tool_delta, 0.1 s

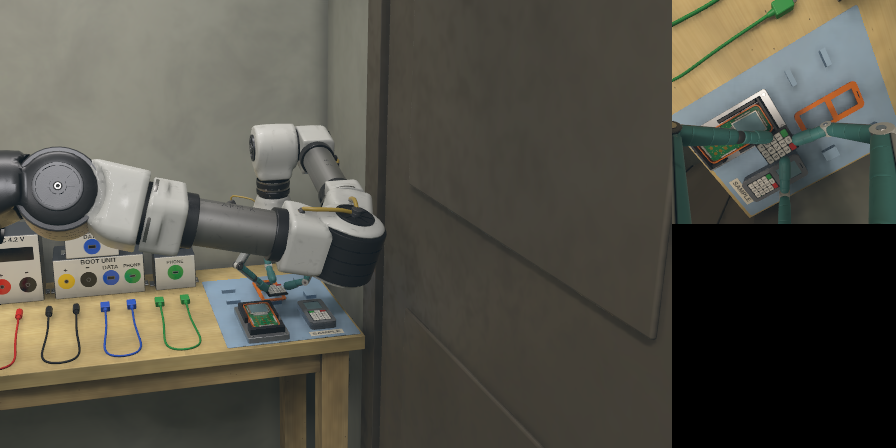R -109 580 1490, 0 100 7, 69 -5 72, 30, tips 0 -23 167, 16 9 166, -19 13 168. Base. Camera 1407, 0 28 96, 100 -1 0

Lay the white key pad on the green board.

R470454496501499500485t500504498i501500500m503494498 B500500500
